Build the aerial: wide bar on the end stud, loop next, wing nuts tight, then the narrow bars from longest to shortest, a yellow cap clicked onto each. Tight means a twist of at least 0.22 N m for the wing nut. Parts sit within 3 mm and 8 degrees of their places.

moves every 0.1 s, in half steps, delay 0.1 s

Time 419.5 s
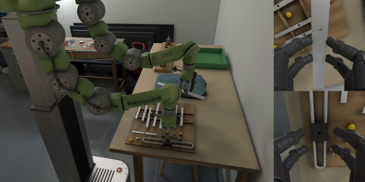C533 R530687439500600500521500598047t518468647i518532647m482531647r482469646e453626433 L562663500500600500562500579020t518518646i518482646m482482646r482518646e488617516

R498504499
R498504499
R498504499
R498508499
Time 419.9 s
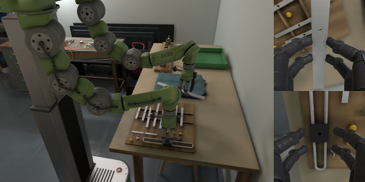C533 R530689439500600500521500598047t518468647i518532647m482531647r482469646e453627433 L562663500500600500562500579020t518518646i518482646m482482646r482518646e488617516

R497522501
R497536501
R496536498
R498526499
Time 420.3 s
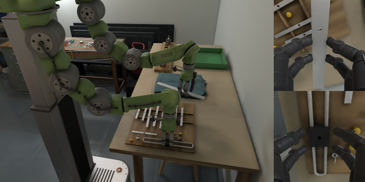C533 R530694439500600500521500598047t518468647i518532647m482531647r482469646e453627433 L562663500500600500562500579020t518518646i518482646m482482646r482518646e488617516

R498512499
hold
hold
hold
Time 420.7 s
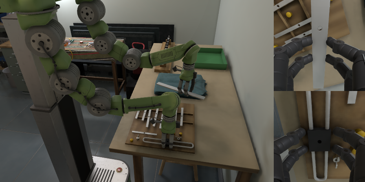C533 R530697439500600500521500598047t518468647i518532647m482531647r482469646e453628433 L562663500500600500562500579020t518518646i518482646m482482646r482518646e488617516

Rt500504500i500496500m500497500r500502500
Rt500506500i500494500m500495500r500505500
hold
Rt500506500i500494500m500495500r500505500
Rt500501499i500499499m500495500r500505500
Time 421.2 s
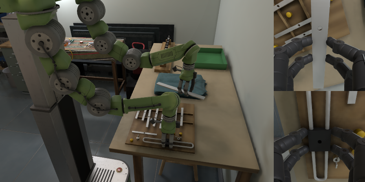C533 R530697439500600500521500598038t518473647i518528647m482528647r482472646e453628433 L562663500500600500562500579020t518518646i518482646m482482646r482518646e488617516

Rt500502499i500497499m500499500r500501500
Rt500510496i500485495m500487496r500512496
Rt500519493i500473490m500475490r500524491
Rt500525490i500466485m500467485r500533486
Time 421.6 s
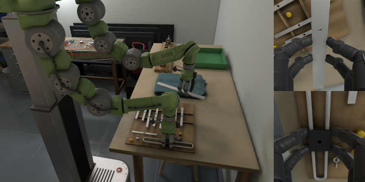C533 R530697439500600500521500598035t518475646i518526646m482526646r482474646e453628433 L562663500500600500562500579020t518518646i518482646m482482646r482518646e488617516

Rt500524491m500468486r500531487
R498494499i500467486m500469487
R498476499 L498498499
R497450501500502500500 L499500497501500498500
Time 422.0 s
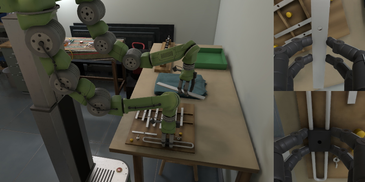C533 R530697439500600500521500598034t518476646i518525646m482525646r482475646e453628433 L562663500500600500562500579020t518518646i518482646m482482646r482518646e488617516

R499420502500518500500
R498400499500536500500
R498390499500548500500
R497394501501552503500
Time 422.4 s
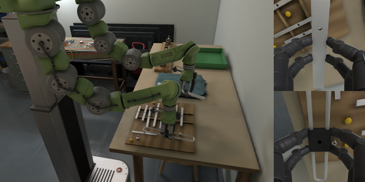C533 R531682439501600500533500594034t518476646i518525646m482525646r482475646e453626433 L562663500500600500562500579020t518518646i518482646m482482646r482518646e488617516

R499414502501544503500
R500440500499532502500
R498468499499516502500
R498486499500506500500
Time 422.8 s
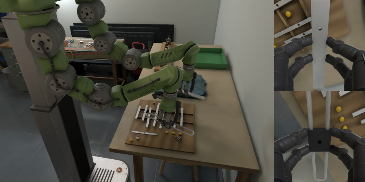C533 R531664439500600500561500579034t518476646i518525646m482525646r482475646e456622433 L562663500500600500562500579020t518518646i518482646m482482646r482518646e488617516

hold
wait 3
Li500531484r500471486
L500498500
hold
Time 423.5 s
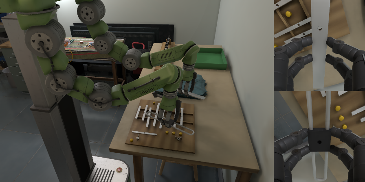C533 R531663439500600500562500579034t518476646i518525646m482525646r482475646e456621433 L562663500500600500562500579020t518518646i518482646m482482646r482518646e488617516

hold
hold
B500501500
B501504501
R497498501 B502509503
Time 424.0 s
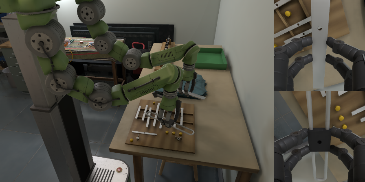C533 R531663439500600500561500579034t518476646i518525646m482525646r482475646e456621433 L563663500500600500562500579020t518518646i518482646m482482646r482518646e488617516

B503514504
B503518506
B504523507
B505528508
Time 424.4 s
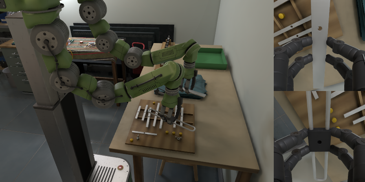C533 R534664446500600500560500580034t518476646i518525646m482525646r482475646e459621439 L565663507500600500561499580020t518518646i518482646m482482646r482518646e490617521

B506532509
B506536511
B507540513
B508544513
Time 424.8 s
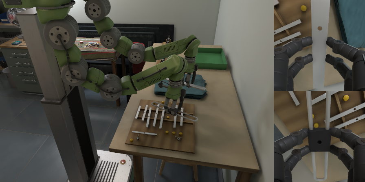C533 R540663463500600500558500581034t518476646i518525646m482525646r482475646e465621452 L570663525500600500558499581020t518518646i518482646m482482646r482518646e494617536

B509548514
B509552515
B510555517
B510558518
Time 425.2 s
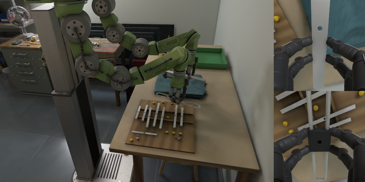C533 R549664487500600500555500584034t518476646i518525646m482525646r482475646e474621473 L576663550500600500555499584020t518518646i518482646m482482646r482518646e500617557

B511560518
B511563519
B511565520
B511567520
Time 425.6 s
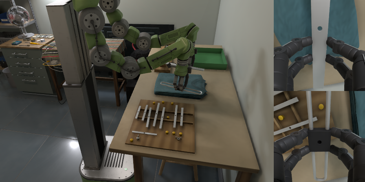C533 R558663519500600500550500587034t518476646i518525646m482525646r482475646e484621499 L582663583500600500550500586020t518518646i518482646m482482646r482518646e505617585

B512568520
B513570521
B512571521
L497498501 B512571521
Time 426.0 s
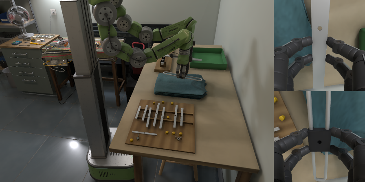C533 R567663554500600500545500589034t518476646i518525646m482525646r482475646e494621530 L586663620500600500545500589020t518518646i518482646m482482646r482518646e510617617

B512572522
B513571522
B512571521
B512570521
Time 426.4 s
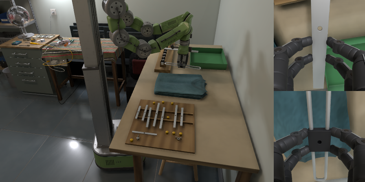C533 R573663587500600500540500592034t518476646i518525646m482525646r482475646e502621563 L589663654500600500540500592020t518518646i518482646m482482646r482518646e513617651

B512569521
B512568521
B512567520
B511564519
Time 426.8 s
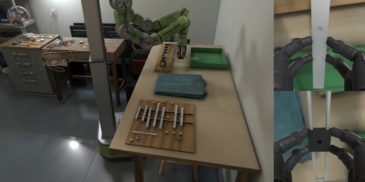C533 R578663628500600500534500594034t518476646i518525646m482525646r482475646e508621595 L589663696500600500534500594020t518518646i518482646m482482646r482518646e513617684

B511561518
B510559518
B510557517
B509553516
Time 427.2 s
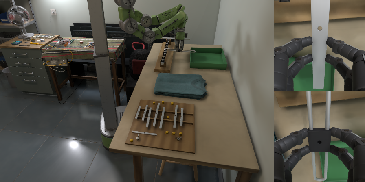C533 R580663661500600500529500596034t518476646i518525646m482525646r482475646e512621625 L587663729500600500529500596020t518518646i518482646m482482646r482518646e512617713

B509550515
Rt500523492i500467487m500468487r500531487 B509547514
B508543513
B507538512
